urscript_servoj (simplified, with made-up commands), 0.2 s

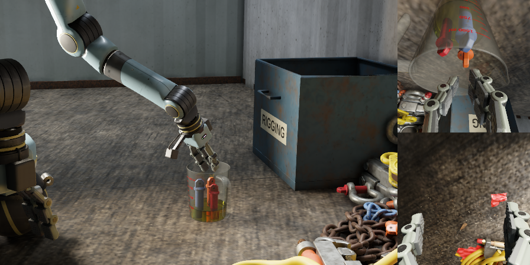R joints 53 0 65 0 -91 0, 629 -241 263, 0 0 -100, 0 100 0, 104. L joints 27 24 61 -9 -56 80, 459 566 143, 11 51 -85, -96 26 3, 17. Torso joints 19. Camera 1223 -689 614, -52 82 -25, 84 54 0
right: servoj([0.9176, 0.0000, 1.1410, -0.0005, -1.5927, 0.0000])
right: rq_move(0)
left: servoj([0.4784, 0.4107, 1.0732, -0.1537, -0.9783, 1.3952])
left: rq_move(214)
set_torso([0.019])

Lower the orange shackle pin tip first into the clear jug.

right: servoj([0.9173, 0.0000, 1.1419, -0.0008, -1.5932, 0.0000])
left: servoj([0.4045, 0.4607, 1.2741, -0.0911, -1.1135, 1.3865])
